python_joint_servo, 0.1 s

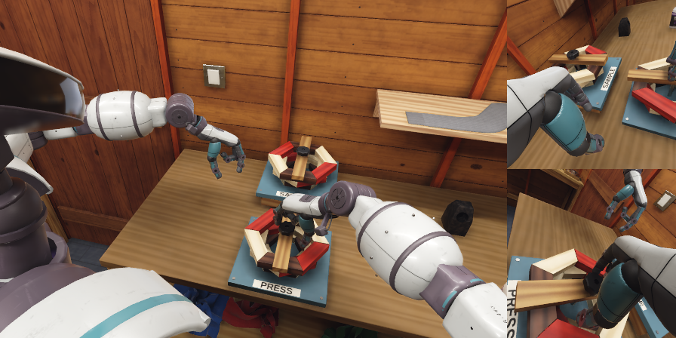R joints 88 52 -92 110 103 -43 -34, 589 -62 132, 2 13 -99, 15 98 13, 51, tips 21 11 153, 23 109 154, 8 55 93. L joints 72 64 -66 111 79 -54 24, 643 225 183, -11 -24 -96, -90 43 -1, 32, tips 21 -22 153, 22 -94 155, 8 -54 93. Torso joints 558. Base. Camera 3 -376 839, 63 49 -60, 62 -78 1
right.servo_j([1.535, 0.900, -1.599, 1.912, 1.802, -0.742, -0.598])
right.gripper.move(0.051)
right.move_thumb(0.021, 0.011, 0.153)
right.move_index(0.023, 0.109, 0.154)
right.move_middle(0.008, 0.055, 0.093)
left.servo_j([1.264, 1.122, -1.153, 1.944, 1.381, -0.934, 0.421])
left.gripper.move(0.032)
left.move_thumb(0.021, -0.022, 0.153)
left.move_index(0.022, -0.094, 0.155)
left.move_middle(0.008, -0.054, 0.093)
torso.move(0.558)
base.move(0.000, 0.000, 0.000)

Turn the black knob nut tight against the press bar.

right.servo_j([1.530, 0.893, -1.589, 1.849, 1.854, -0.759, -0.667])
right.move_index(0.020, 0.111, 0.155)
left.servo_j([1.261, 1.123, -1.155, 1.946, 1.380, -0.932, 0.423])
left.move_thumb(0.021, -0.021, 0.153)
left.move_middle(0.008, -0.054, 0.092)
